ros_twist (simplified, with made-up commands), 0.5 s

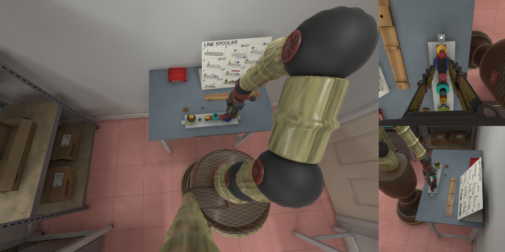R 419 -69 83, 0 0 -100, -100 -6 0, 38. Camera 32 188 904, 36 -2 -93, -4 -100 0

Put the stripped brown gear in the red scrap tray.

twist: {linear: {x: 0.007, y: 0.026, z: 0.086}, angular: {x: 0.00, y: 0.00, z: 0.00}}
gripper: {position: 0.030}
